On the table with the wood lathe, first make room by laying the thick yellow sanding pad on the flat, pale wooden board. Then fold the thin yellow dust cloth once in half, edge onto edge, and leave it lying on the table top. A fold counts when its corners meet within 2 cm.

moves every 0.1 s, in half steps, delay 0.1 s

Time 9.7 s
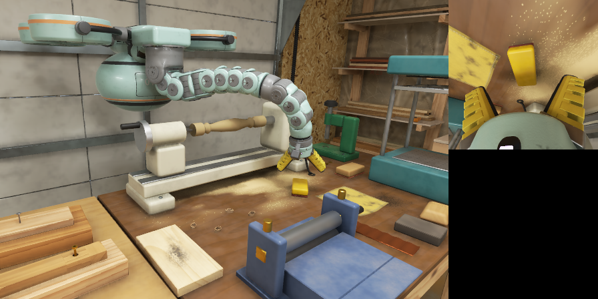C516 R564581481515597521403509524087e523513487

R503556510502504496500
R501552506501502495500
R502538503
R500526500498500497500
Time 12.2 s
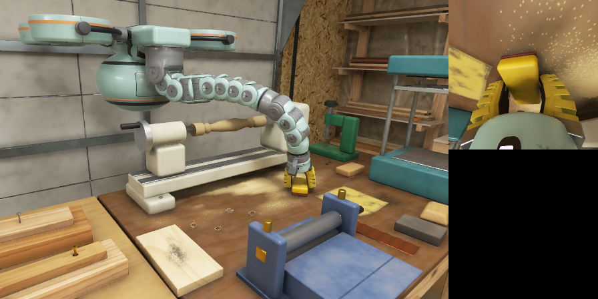C516 R565592483518596522405512527047e523523487

R500448500502500503500
R500468500
R500490500
R498500501501500502500
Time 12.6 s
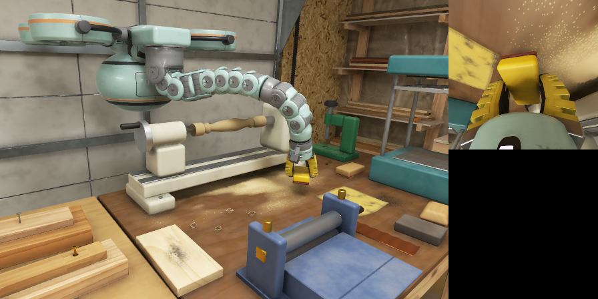C516 R565584482517596523404510528047e523515487

hold
hold
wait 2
R498500492500504500500
R492500475500512500500
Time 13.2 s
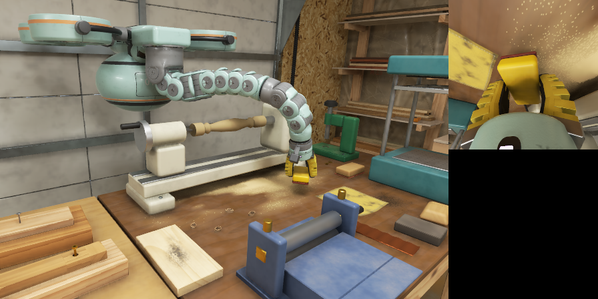C516 R565584483516596523404509528047e523515487

R481500448500524500500
R470502422500538500500
R456502398498552501500e456490440
R441502379497562499500
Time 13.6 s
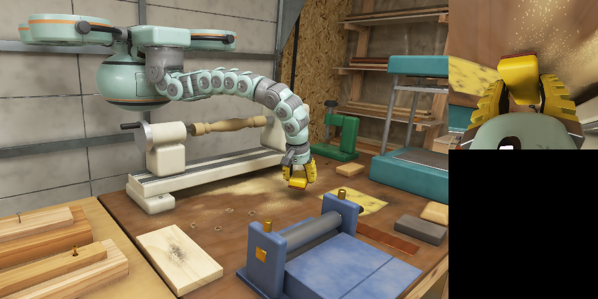C516 R561584470521596519413509548047e520515482

R420500361499572498500
R404500357500580500500e424492426
R384500350498588501500e414494425
R366498351498590501500e407492432
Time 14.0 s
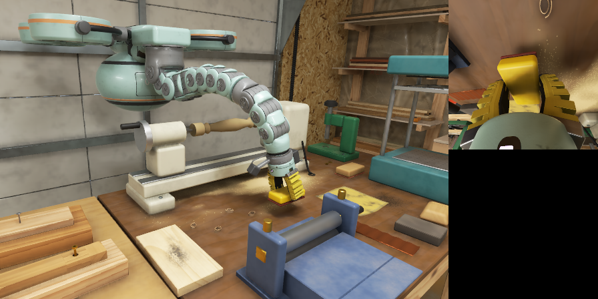C516 R543584440527596505451509587047e506514466

R353500361497592499500e403496439
R342498375498590501500e400498445
R339498393500586500500e403504453
R343498411498580501500e411504464
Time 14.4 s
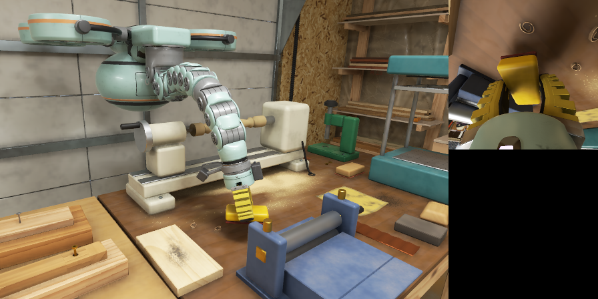C516 R512584411524596486515510598047e486513452

R353498429498574501500e422504474
R372496445498562501500e430508479
R395496460499550503500e442506485
R423498476501536502500
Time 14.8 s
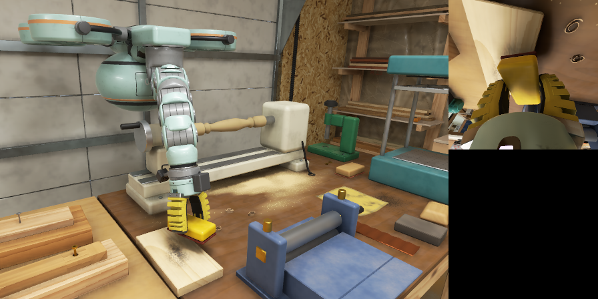C516 R485583397515596477558511581047e468514445

R453498488500522500500
R481500495
hold
R503500501
